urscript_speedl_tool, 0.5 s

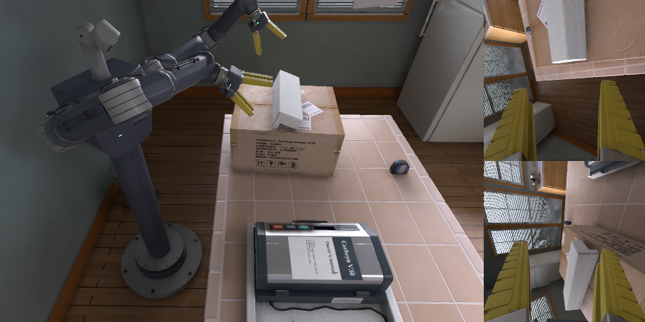R 73 558 938, 88 47 -6, -47 88 5, 110. L 146 567 1429, 53 80 -28, -82 57 8, 110. Camera 981, 0 68 74, 100 0 0

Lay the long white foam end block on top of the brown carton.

speedl(in_tool([0.000, 0.001, -0.002, 0.00, 0.00, 0.00]), a=5) # right
rq_move(0) # right
speedl(in_tool([0.000, 0.000, -0.002, 0.01, 0.00, 0.00]), a=5) # left
rq_move(0) # left
